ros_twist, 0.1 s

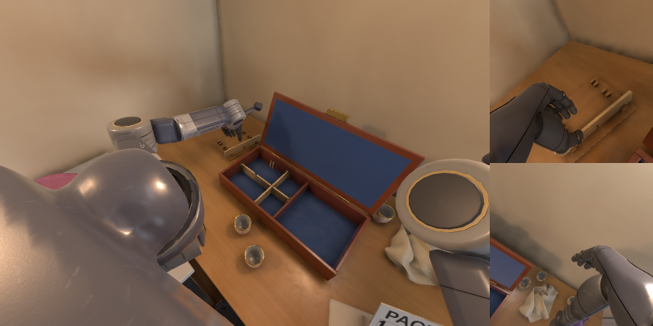R 558 -81 1311, 0 0 -100, 100 0 0, 96, tips 15 -12 123, 21 106 124, 4 106 125, -13 107 122, -28 104 102. L 539 556 882, 19 -8 -98, -36 -93 0, 27, tips 15 -26 124, 21 -68 125, 4 -68 125, -13 -68 122, -27 -71 109. Base. Head 45 47. Camera 90 59 1430, 48 48 -74, 71 -70 0

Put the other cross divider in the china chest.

right_twist: {linear: {x: 0.000, y: 0.000, z: 0.000}, angular: {x: 0.00, y: 0.00, z: 0.00}}
right_gripper: {position: 0.096}
right_thumb: {thumb_x: 0.000, thumb_y: 0.000, thumb_z: 0.000}
right_index: {index_x: 0.000, index_y: 0.000, index_z: 0.000}
right_middle: {middle_x: 0.000, middle_y: 0.000, middle_z: 0.000}
right_ring: {ring_x: 0.000, ring_y: 0.000, ring_z: 0.000}
right_little: {little_x: 0.000, little_y: 0.000, little_z: 0.000}
left_twist: {linear: {x: 0.009, y: 0.001, z: -0.047}, angular: {x: -0.01, y: 0.01, z: 0.04}}
left_gripper: {position: 0.027}
left_thumb: {thumb_x: 0.000, thumb_y: 0.000, thumb_z: 0.000}
left_index: {index_x: 0.000, index_y: 0.000, index_z: 0.000}
left_middle: {middle_x: 0.000, middle_y: 0.000, middle_z: 0.000}
left_ring: {ring_x: 0.000, ring_y: 0.000, ring_z: 0.000}
left_little: {little_x: 0.000, little_y: 0.000, little_z: 0.000}
cmd_vel: {linear: {x: 0.000, y: 0.000}, angular: {z: 0.00}}
head: {pan: 0.00, tilt: 0.00}
